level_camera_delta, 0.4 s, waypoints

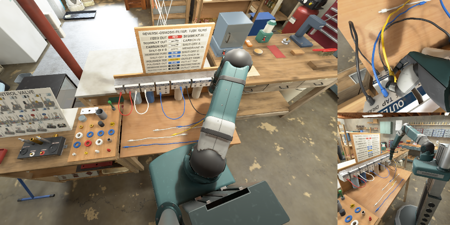R 382 775 693, 62 58 52, -62 78 -14, 3, tips 20 32 108, 19 55 109, 7 45 62. Base. Head -18 58. Camera 980, 0 85 53, 100 0 0

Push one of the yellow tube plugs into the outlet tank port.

R498504511500499500497t496504496i503487490m500500499 B500500500 E500500
